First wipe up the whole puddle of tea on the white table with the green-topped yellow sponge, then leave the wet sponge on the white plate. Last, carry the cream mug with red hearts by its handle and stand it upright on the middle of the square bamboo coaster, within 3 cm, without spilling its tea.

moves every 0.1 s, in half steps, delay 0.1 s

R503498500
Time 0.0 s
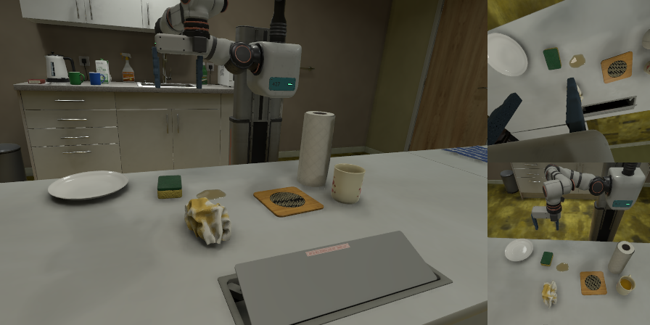C519 R469515449500600500593500537096e437473508

R501502499
R500516489
R495540472499502499500
R490566460497504497500e494578470
R487594454497506497500e495610472
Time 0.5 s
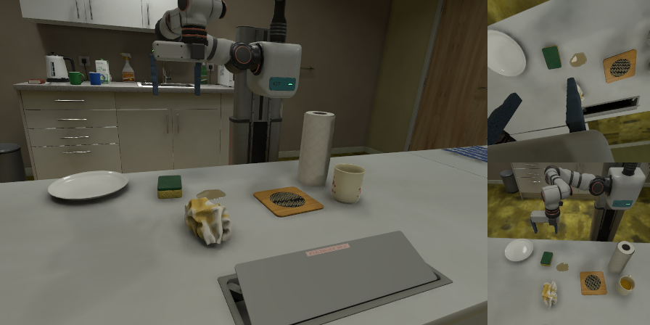C519 R468523443501600499593499536096e437480504

R484618457499508499500e502614476
R483634470500510500500e509610486
R482638487503512503500
R482628501503512506500
R485606511503510506500
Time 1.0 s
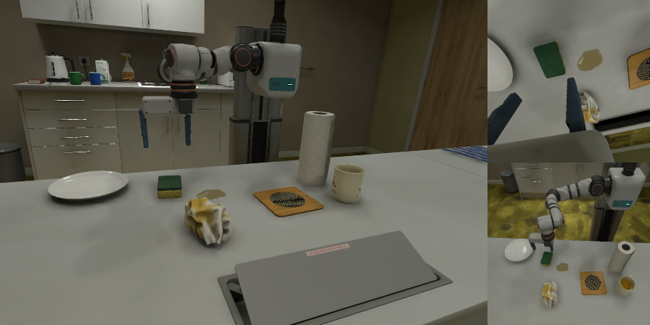C519 R463558437502600501596498527096e440510501

R490574515503506506500
R497540511501504504500
hold
hold
hold
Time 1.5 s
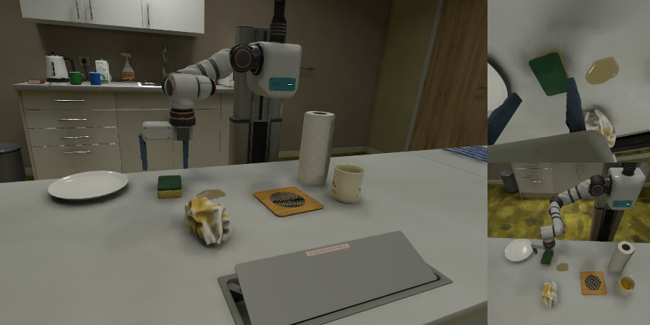C519 R461568439499600503597500524096e442517503

hold
hold
R503498503
hold
hold
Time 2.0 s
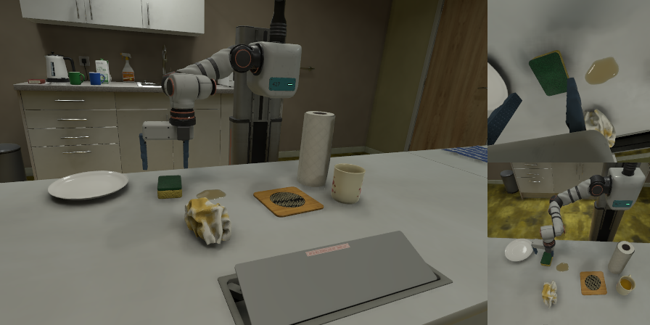C519 R461568439499600503597500524096e442516503

hold
R501514501500500500495
R501532501500500500488
R503548503
R504558502500502500491
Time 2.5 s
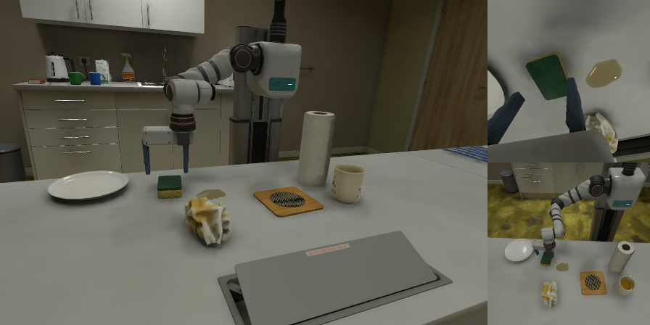C519 R461575439499600503597500524084e445523504

R504554502
R501540501499500501481
R492520500
R486506497500500500480
R483502497
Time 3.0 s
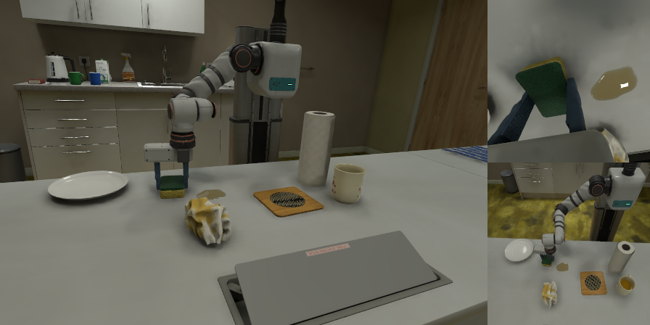C519 R460583439499600503597500524051e449530505

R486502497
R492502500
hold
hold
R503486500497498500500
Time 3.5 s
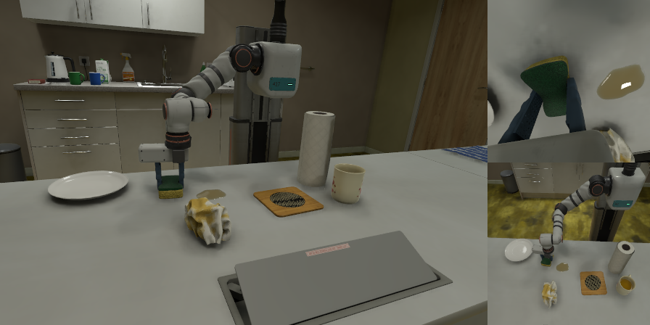C519 R458584438499600503597500524048e449529505

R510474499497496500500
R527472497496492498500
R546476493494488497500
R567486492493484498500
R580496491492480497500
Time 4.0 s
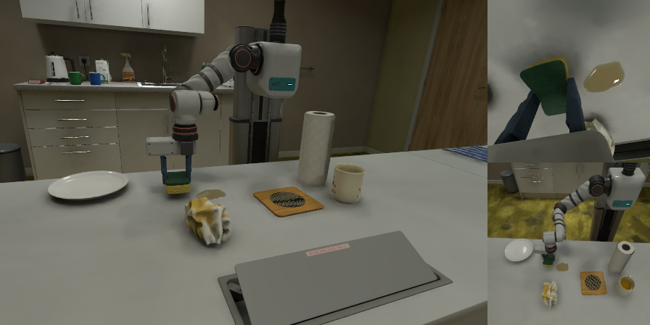C519 R467578437500600498595500533053e451531504

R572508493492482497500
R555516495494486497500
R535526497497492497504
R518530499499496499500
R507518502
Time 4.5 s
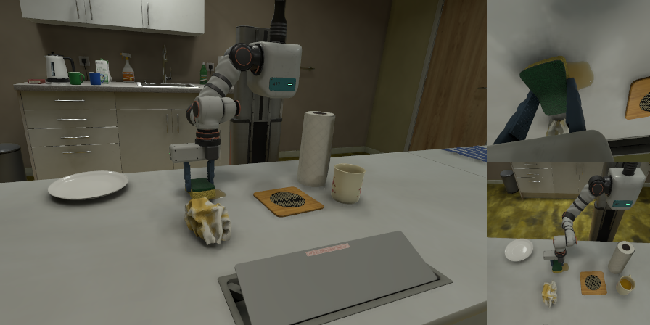C519 R480583435503600494590500543054e464542504

R503506503
hold
hold
R501502501500500500506
hold
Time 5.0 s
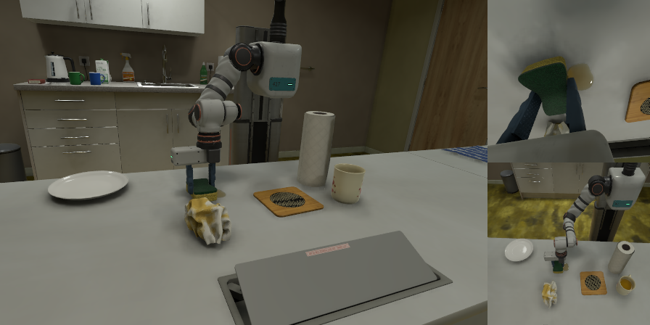C519 R480583436503600493590501543050e464543505

hold
R502506520
R507510537
R518508543
R531506536
